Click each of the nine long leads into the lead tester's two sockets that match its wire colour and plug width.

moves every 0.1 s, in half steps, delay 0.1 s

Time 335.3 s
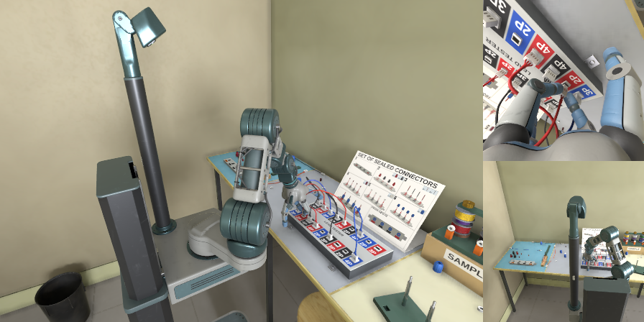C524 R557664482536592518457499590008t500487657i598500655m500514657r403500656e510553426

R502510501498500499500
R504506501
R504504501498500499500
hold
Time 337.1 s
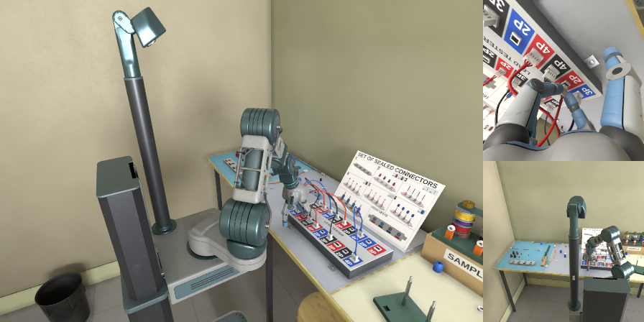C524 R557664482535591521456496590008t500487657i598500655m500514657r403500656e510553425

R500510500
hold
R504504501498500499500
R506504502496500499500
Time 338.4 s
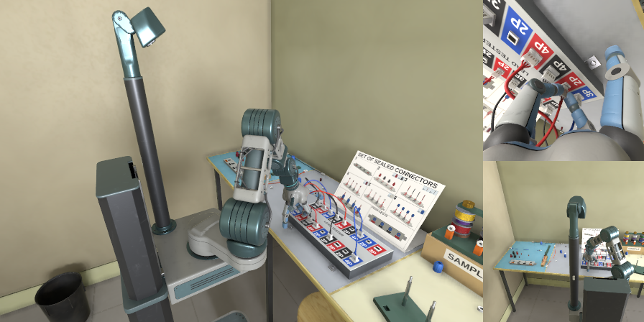C524 R557666482536591520456497590006t500488656i601500655m500513657r400500655e511554427

R501520498
hold
hold
R501506496
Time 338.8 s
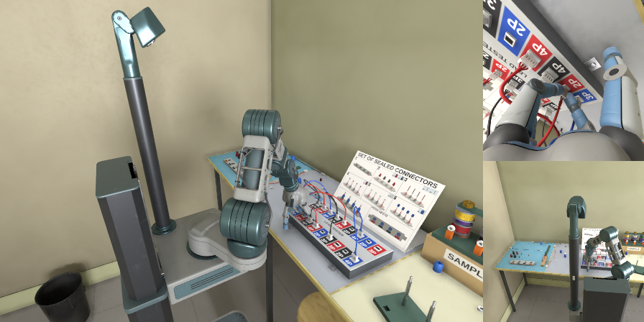C524 R557667482536591520456498590006t500489655i599500656m500513657r403500655e512554428

R501498496t500520488
R501498496t500515492i506500496m500475484r493500497
R501498496t500504498i518500489m500490494r485500492
Rt500496501i518500488m500502500r480500488
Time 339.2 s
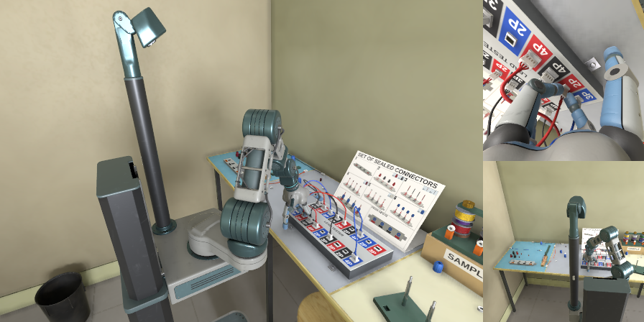C524 R557667482535591520456498590007t500488656i605500652m500514657r397500653e511554427

Rt500495501i516500489m500503500r481500487
Rt500494502i511500491m500503500r482500486
R503500499i508500493r485500486
R503498499t500494502i504500496m500501500r489500489
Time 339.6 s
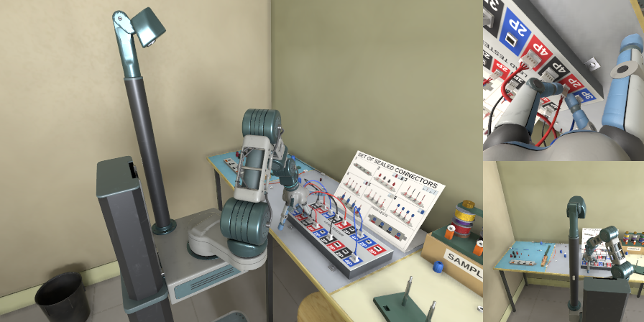C524 R557667482535591519456498590013t500486656i622500640m500517657r376500638e511554427

R502498501t500494502m500499500r493500493
Rt500494502m500499500
Rt500495502r499500499
Rt500495502r501500501
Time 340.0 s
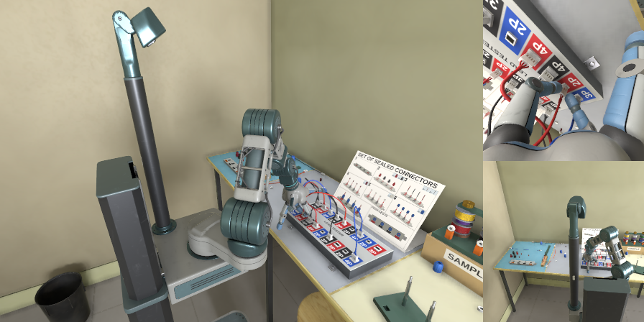C524 R557666482535591519456498590015t500483657i624500638m500517657r371500633e511554427

Rr502500502
Rr503500503
Rt500496502r503500503
Rr503500503
R503498497r503500503
R501494496497500503500t500496502r503500503
R500492496495500507500
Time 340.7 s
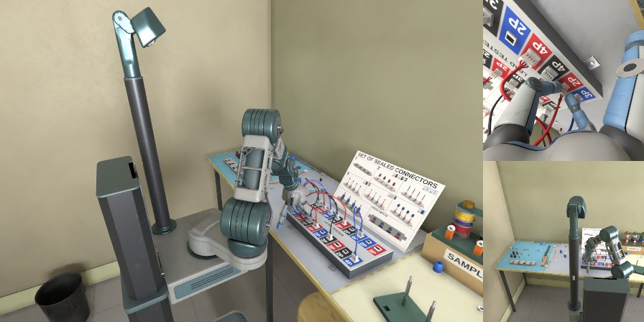C524 R557666482535591519456498590015t500483658i624500638m500517657r375500637e511553427

R497490497495500507500r502500502
R497490497495500507500
R496490499497500507500t500499501
R496490499497500507500t500502499
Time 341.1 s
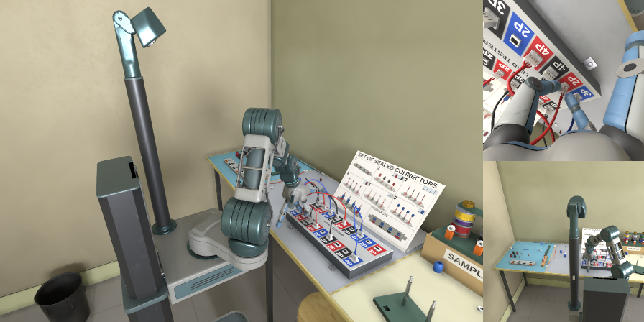C524 R556664481531594516457499590018t500480659i624500638m500517657r377500639e512552426

R494490498495500507500t500503498r499500499
R496488499495500507500t500503498
R496488500495500507500
R496490499497500507500
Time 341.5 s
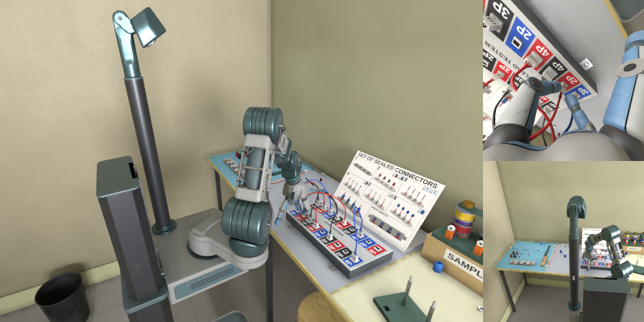C524 R555662481526596514457499590015t500483657i624500638m500517657r377500639e513552425

R494490498498500506500
R494490498496500505500r498500498
R493490497496500505500
R493490497
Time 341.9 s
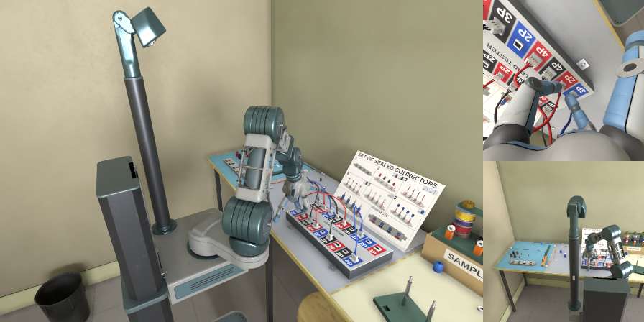C524 R554660480522597511457499590015t500483657i624500638m500517657r377500639e513551424

R493490497499500504500
R493490497498500506500
R494492498498500506500
R494492498496500505500r499500499
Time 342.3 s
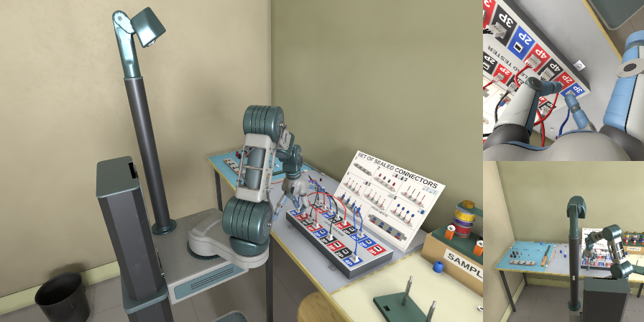C524 R552658480519598510457499590015t500483657i624500638m500517657r376500638e513550423

R494490498
R494490498499500504500
R493492495498500506500
R493492495498500506500
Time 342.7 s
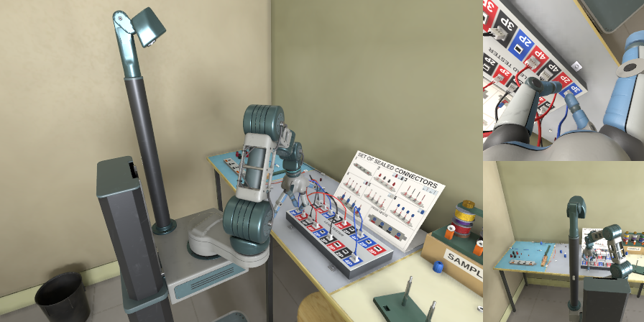C524 R551656479515598508457499590015t500483657i624500638m500517657r376500638e513550422

R494490498496500505500
R496492500r499500499
R497496501
hold
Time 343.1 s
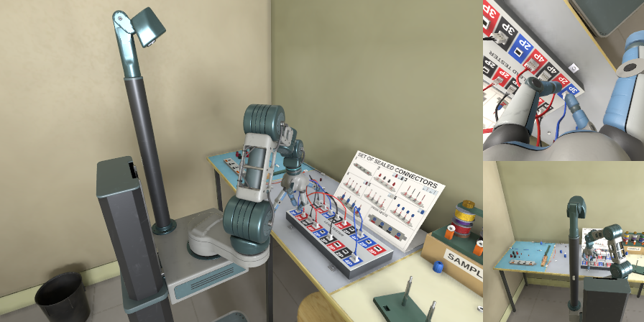C524 R550654478513599506457500590015t500483657i624500638m500517657r376500638e513549422

hold
R489492496499498502500
R478484490
R464474482499500504500
R451468477498500506500
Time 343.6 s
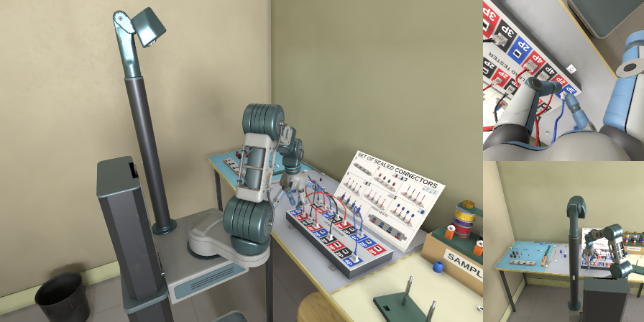C524 R546652477511599506457499590015t500483657i624500638m500517657r376500638e510548419

R436460471
R425450467
R425436465500500496500e450482428
R435430469500500496500r499500500e455486427
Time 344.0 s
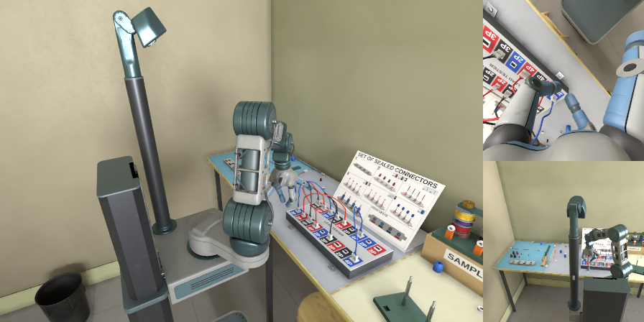C524 R532643471509599505457499590015t500483657i624500638m500517657r375500637e502544406

R451430477501500496500r500500501
R469438486
R485462494
hold
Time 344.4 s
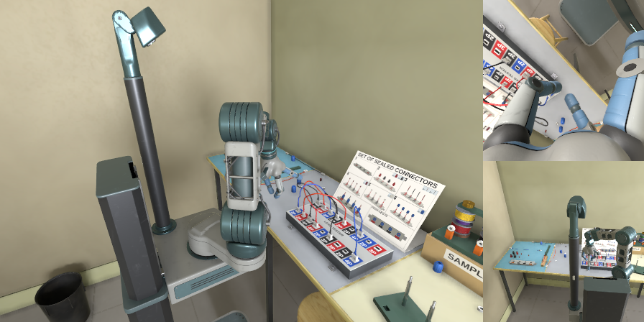C524 R523629467512599507457499590015t500483657i624500638m500517657r375500638e498542396

hold
R502502501500500500500
hold
hold
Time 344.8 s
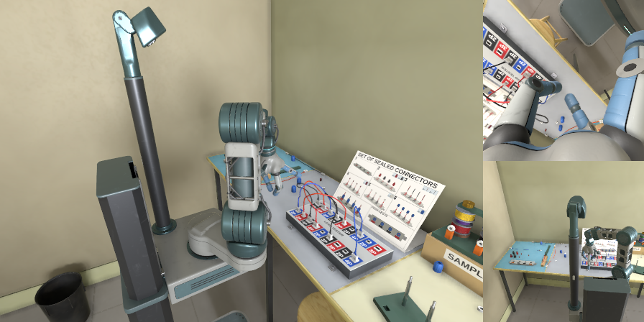C524 R523629467512599507457499590015t500483657i624500638m500517657r376500638e498542396

B499500502
B496500509
B492500519
R498498499 B489500529
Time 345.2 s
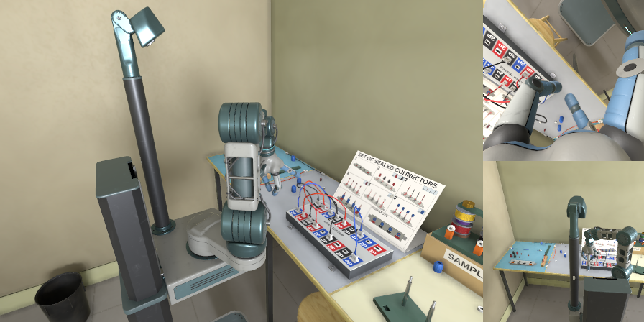C524 R520629468512599507455499589015t500483657i624500638m500517657r376500638e496542397

B485499537
B481499546
R497500501 B478499553
B475499559
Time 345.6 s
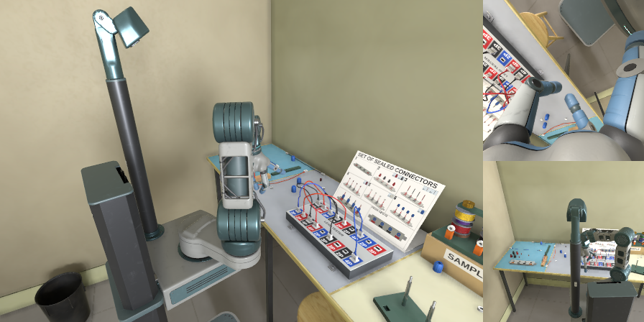C524 R505629472511599508443499582015t500483657i624500638m500517657r376500638e491542399

B472498565
B470498571
B469498574
R500500500 B468498576
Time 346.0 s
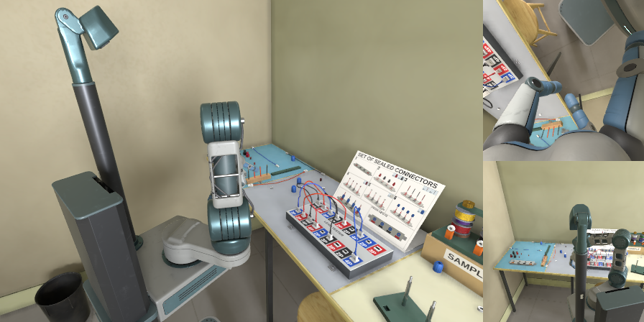C524 R480629475509599510427499568015t500483657i624500638m500517657r376500638e483542401

B467497579
B467497580
B467497577
B468497574
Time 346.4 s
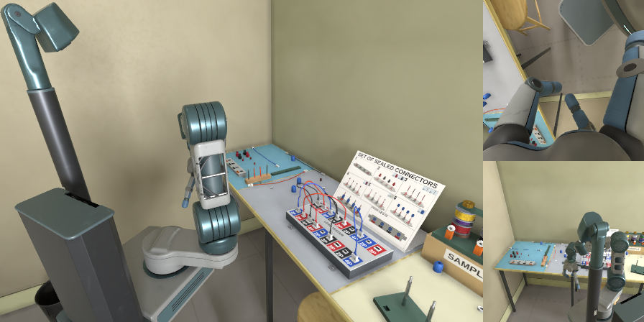C524 R452629472506599512412499548015t500483657i624500638m500517657r376500638e472542400

B469497572
B471498569
B473498563
B475498558
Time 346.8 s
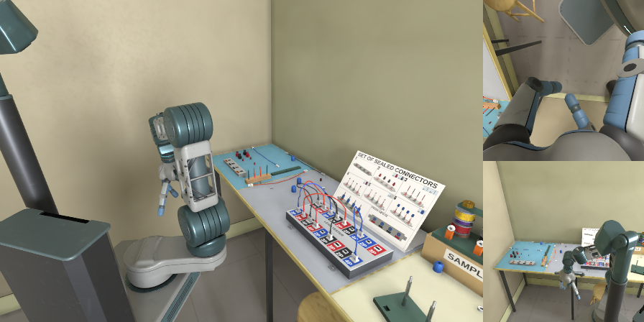C524 R428629463503599513404499528015t500483657i624500638m500517657r376500638e464542398

B478498551
B482499543
R502500501 B485499535
B489499527
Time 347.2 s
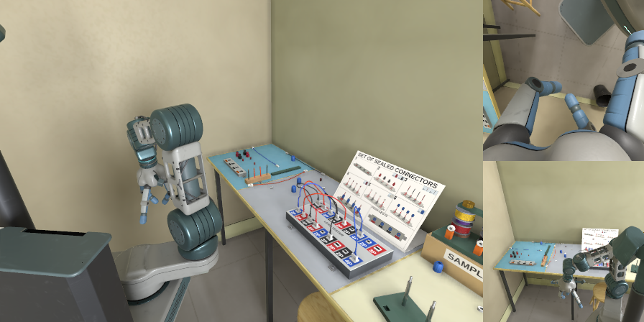C524 R414629455501599514401499514015t500483657i624500638m500517657r376500638e459542395

B493499519
B496499509
R502500501 B502499505
B511499508
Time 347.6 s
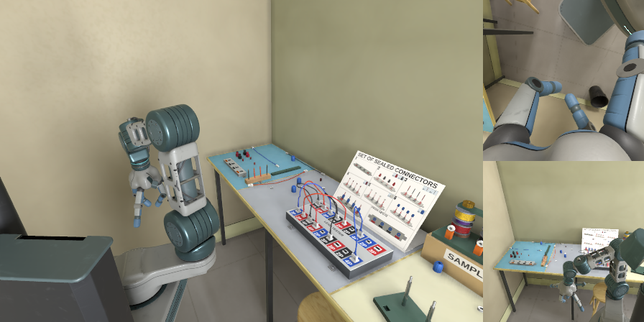C524 R411628453501599514401499511015t500483657i624500638m500517657r376500638e458542394

B520500517
R500502504 B529500527
B537501533
B545501538
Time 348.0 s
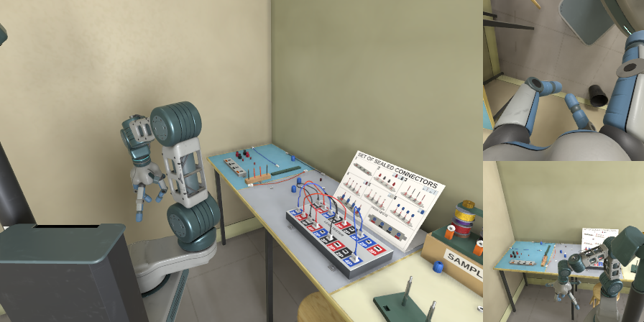C524 R408629464500599514400499506015t500483657i624500638m500517657r376500638e457542408

B552502543
R497500501 B557503546
R497500501 B562503549
B565504550
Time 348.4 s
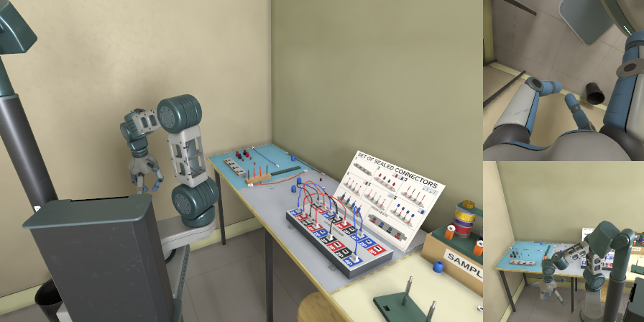C524 R396629487498599514400499493015t500483657i624500638m500517657r376500638e452542438

B567504551
B568504550
B568504548
B566504548
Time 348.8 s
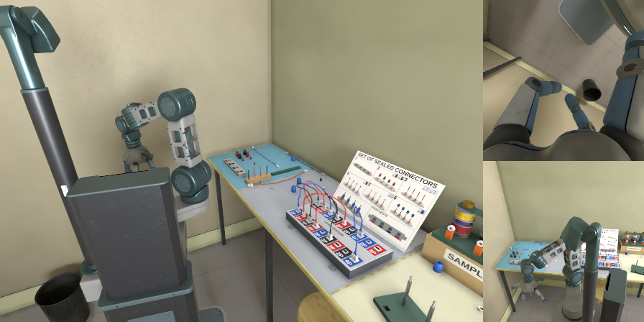C524 R378629512496599513403499478015t500483657i624500638m500517657r376500638e441542472

B563504544
B558503540
B552503535
B546502530
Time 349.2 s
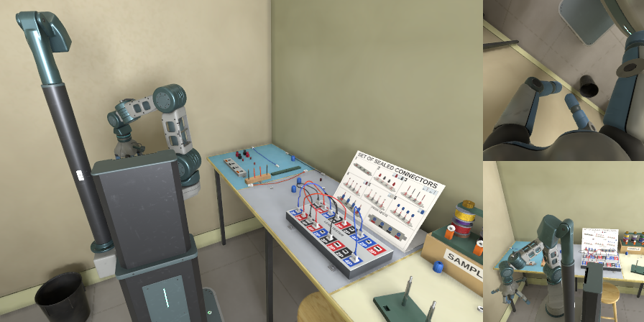C524 R359629531495599512406499465015t500483657i624500638m500517657r376500638e427542500

B539502525
B530502519
B521501514
R503500499 B512501506
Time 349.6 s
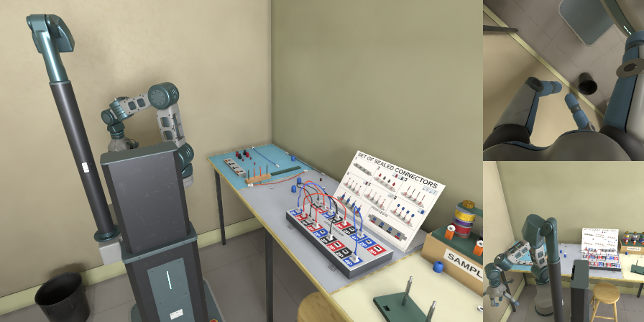C524 R349629541494599512409499459015t500483657i624500638m500517657r376500638e419542514

B504501501
B501501496
R501498498 B503501490
B505501483
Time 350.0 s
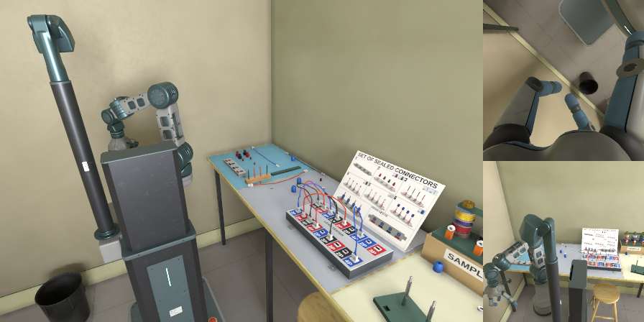C524 R349629543494599512408499460015t500483657i624500638m500517657r376500638e419542515

B507501475
B509501467
B511501461
B513501454
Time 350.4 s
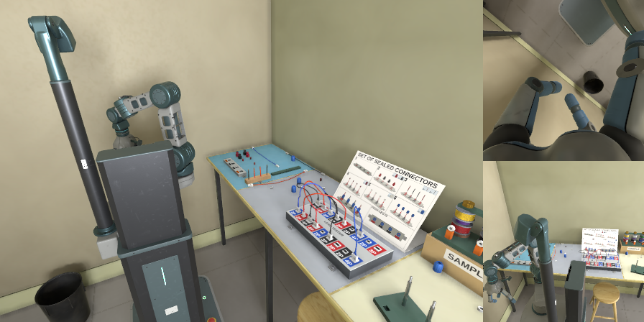C524 R354629551495599513405499468015t500483657i624500638m500517657r376500638e421542517

R502500501 B514500448
B515500441
B517500436
B519500431
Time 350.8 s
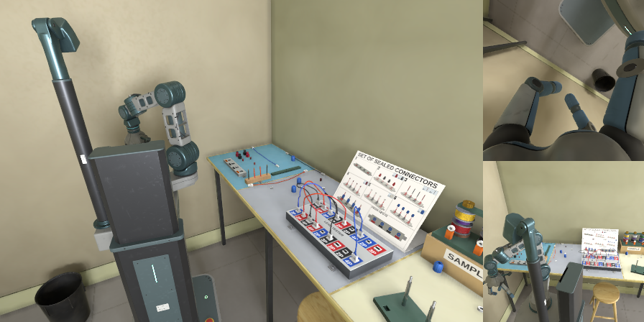C524 R365629563497599513401499483015t500483657i624500638m500517657r376500638e426542519

B520499425
B521499420
B522499417
B523499414
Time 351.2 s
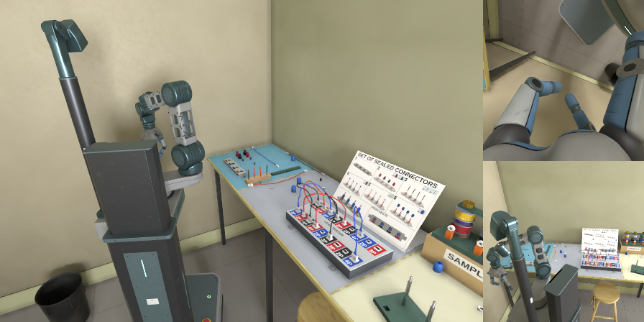C524 R383629577500599514400499505015t500483657i624500638m500517657r376500638e433542521

B524498411
B524498409
R502500501 B524498408
B525498409
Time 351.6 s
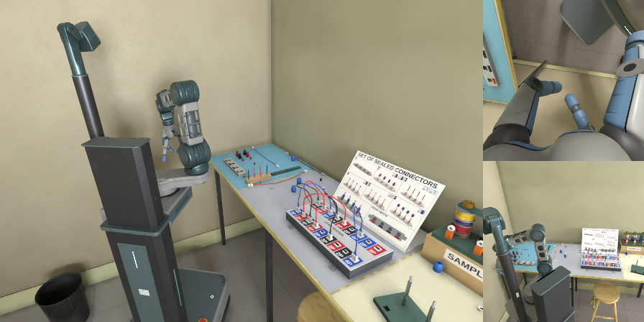C524 R407629588503599513404499529015t500483657i624500638m500517657r376500638e441542521

B525497409
B525497409
B524497411
B524497415
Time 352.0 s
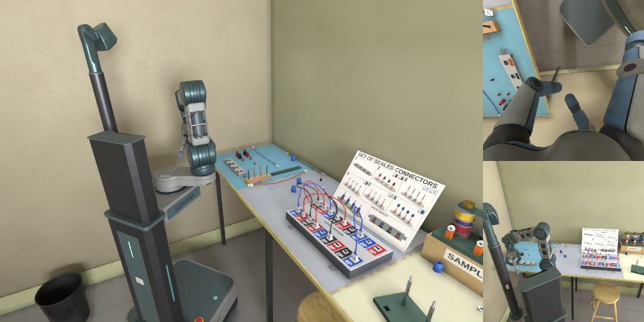C524 R434629592507599512415499553015t500483657i624500638m500517657r376500638e449542519

B523497418
B523497422
B522498425
B520498430
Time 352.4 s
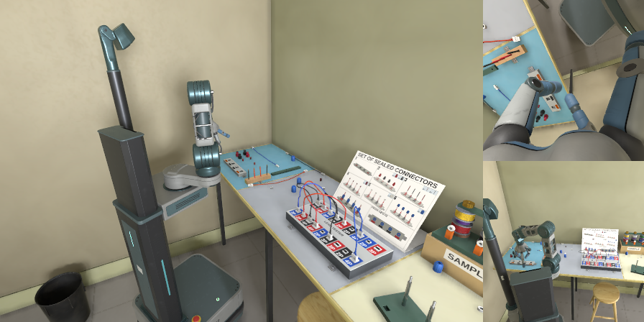C524 R459629590509599510431499572015t500483657i624500638m500517657r376500638e456542516

B519498434
B518498439
B516498445
R498500499 B515498451
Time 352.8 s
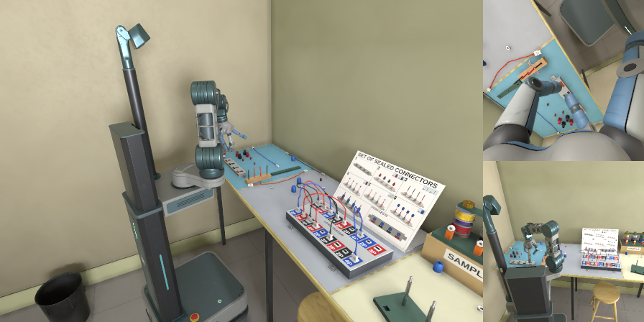C524 R478629584511599508446499584015t500483657i624500638m500517657r376500638e461542511

B513498456
R499500502 B511498462
B510498468
B508499475
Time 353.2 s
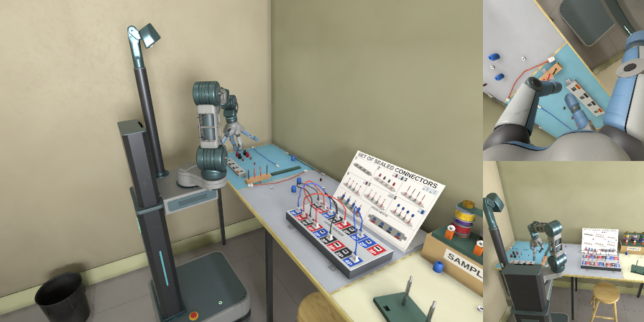C524 R489629579512599507457499590015t500483657i624500638m500517657r376500638e464542509

B506499481
B504499486
B502499492
hold
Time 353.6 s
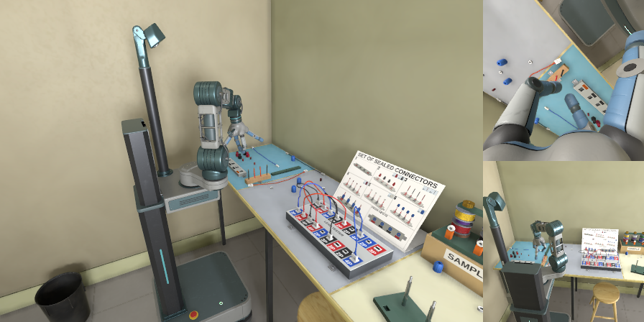C524 R494629577512599506461499592015t500483657i624500638m500517657r376500638e465542508

hold
Rt500501500i500500501r501500501 B500500500
Rt500509499i491500508m500501502r512500510
Rt500523496i457500526m500503506r543500526
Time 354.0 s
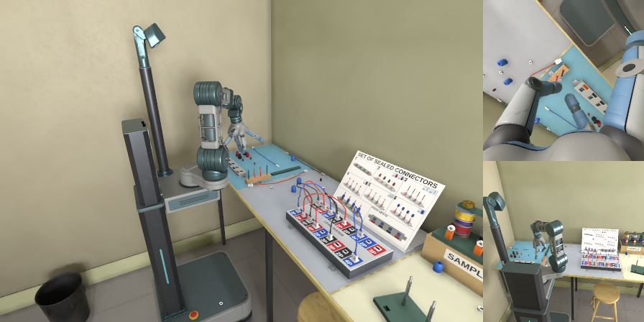C524 R493629577512599506461499592013t500485657i622500640m500517658r378500640e465542508

Rt500538489i426500530m500506509r573500529
Rt500538484i417500521m500513509r582500520
Ri442500508m500505504r558500507
Rt500517487r530500500
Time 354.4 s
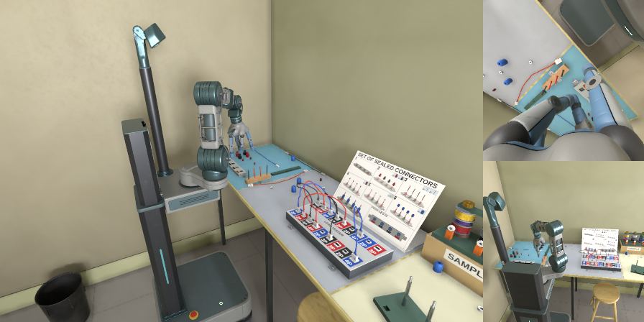C524 R493629577512599506461499592000t500521648i542500670m500533669r458500669e465542508

Rt500504497i484500498m500496499r513500499
Rt500501499i489500496m500491497r511500497
Rt500495503i489500487m500489487r513500487
Rt500486507i490500471m500487470r510500470
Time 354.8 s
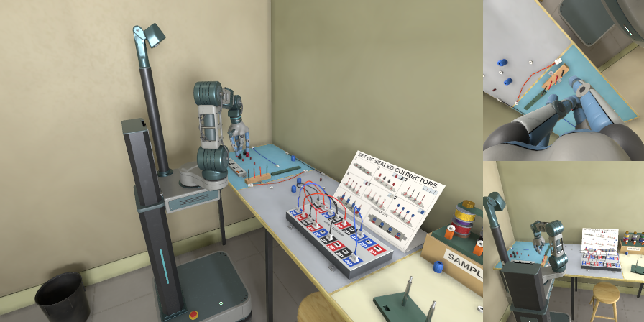C524 R493629577512599506461499592000t500520649i523500665m500530666r476500666e465542508

Rt500481508i497500462m500492460r506500461
Rt500482508i502500468m500489464r498500470
Rm500494476r496500482
Rt500494502m500501492r498500492
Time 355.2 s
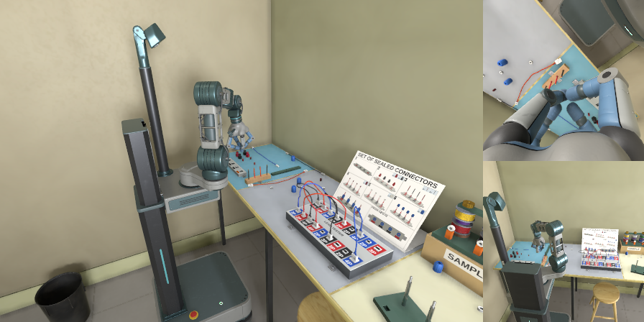C524 R493629577512599506461499592000t500502657i520500628m500519627r481500629e465542508

Rt500498501i501500497m500502497r498500496
R502500501r499500498
R516506504498494499500
R531512508494488498500
